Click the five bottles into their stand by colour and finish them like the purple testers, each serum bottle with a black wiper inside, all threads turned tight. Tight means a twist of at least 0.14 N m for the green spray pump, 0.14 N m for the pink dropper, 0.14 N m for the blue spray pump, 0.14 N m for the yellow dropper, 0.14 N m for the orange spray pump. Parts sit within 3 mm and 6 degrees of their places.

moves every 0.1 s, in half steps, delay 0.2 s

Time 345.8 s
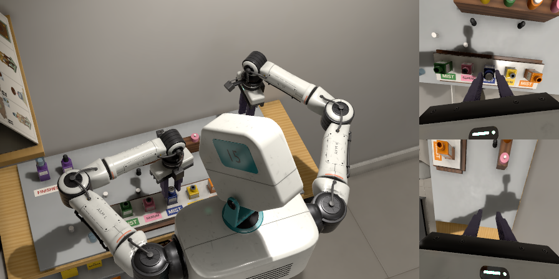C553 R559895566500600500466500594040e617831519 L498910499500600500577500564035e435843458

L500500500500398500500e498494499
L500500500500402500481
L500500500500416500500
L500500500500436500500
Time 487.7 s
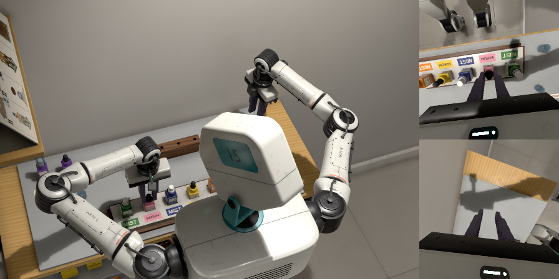C553 R568895570500600500549500413036e622840519 L481911493500600500406500465025e425827445

hold
L500482500
L499460497500500500516
L485442489
L463436478
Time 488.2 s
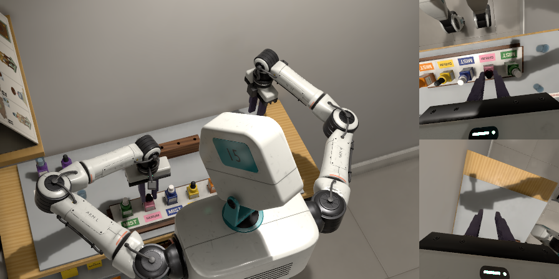C553 R568895570500600500549500413036e622840519 L481908493500600500406500465025e425826445

L440454462e467480431
L423478451
L415500444
L415516444
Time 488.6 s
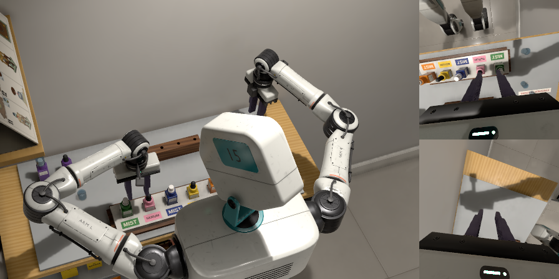C553 R568895570500600500549500413036e622840519 L471897486500600500406500466041e420822435

L417528445
L419538450
L425552451
L433562458
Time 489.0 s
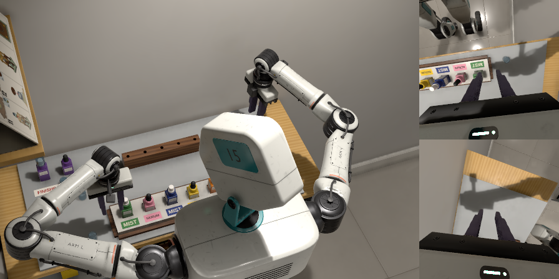C553 R568895570500600500549500413036e622840519 L452901474500600500406500466041e412827413

L451562470
L471556480
L486540491
L495524496
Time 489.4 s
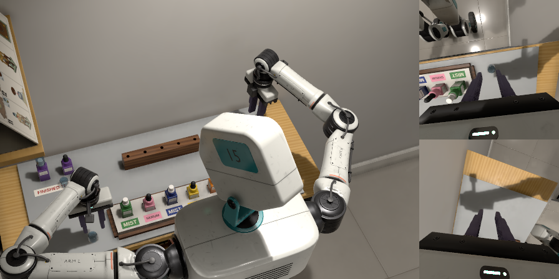C553 R568895570500600500549500413036e622840519 L440914466500600500406500466041e411834398

L498510499
L500504500
hold
hold
